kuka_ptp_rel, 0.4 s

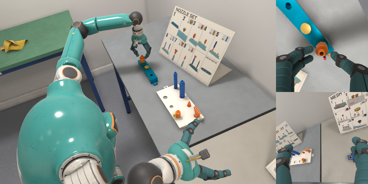R joints 25 79 51 139 -90 88 -26, 388 -320 329, 83 25 -50, 2 -91 -42, 126, tips 0 -75 146, 12 74 147, -12 74 147. L joints 76 93 -56 92 -82 90 158, 471 464 91, 1 0 -100, -75 66 0, 38, tips 0 28 145, 12 -27 146, -12 -27 146. Torso joints 449. Base. Camera 175 -558 885, 15 68 -72, 92 -36 -14

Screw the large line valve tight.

R: PTP_REL {A1 -0.02, A2 -0.05, A3 0.07, A4 0.01, A5 0.02, A6 0.05, A7 -0.03}
L: PTP_REL {A1 -2.09, A2 -0.35, A3 -0.69, A4 0.72, A5 -0.82, A6 -2.76, A7 7.89}
L: GRIP(37.4)
